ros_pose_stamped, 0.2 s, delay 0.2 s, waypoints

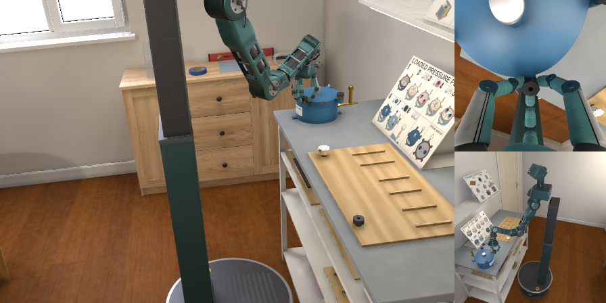R 403 300 119, -1 0 -100, 4 -100 0, 25, tips 0 -20 151, 19 11 152, -18 10 151. Base. Camera -77 -1428 782, 8 89 -45, 99 -12 -8
pose: {position: {x: 0.4030, y: 0.3003, z: 0.1186}, orientation: {x: 1.000, y: 0.020, z: -0.004, w: 0.002}}
gripper: {position: 0.0252}
thumb: {thumb_x: 0.0000, thumb_y: -0.0202, thumb_z: 0.1512}
index: {index_x: 0.0187, index_y: 0.0108, index_z: 0.1516}
middle: {middle_x: -0.0181, middle_y: 0.0104, middle_z: 0.1511}
base: {forward: 0.0000, left: 0.0000, turn_left: 0.000}

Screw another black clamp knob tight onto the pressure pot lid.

pose: {position: {x: 0.4029, y: 0.3008, z: 0.1198}, orientation: {x: 0.954, y: -0.300, z: -0.001, w: -0.001}}
gripper: {position: 0.0101}
thumb: {thumb_x: 0.0000, thumb_y: -0.0082, thumb_z: 0.1462}
index: {index_x: 0.0006, index_y: 0.0007, index_z: 0.1416}
middle: {middle_x: -0.0021, middle_y: 0.0014, middle_z: 0.1431}
base: {forward: -0.0001, left: 0.0000, turn_left: 0.000}
